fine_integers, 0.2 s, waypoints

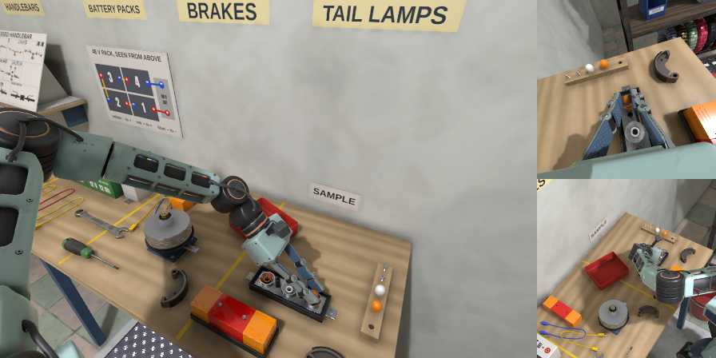R 488 7 54, 18 -71 -69, -97 -24 0, 20. Camera 135 -193 608, 61 57 -55, 68 -73 -1
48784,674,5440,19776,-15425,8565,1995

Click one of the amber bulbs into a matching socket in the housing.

48787,686,5150,19791,-15416,8554,0
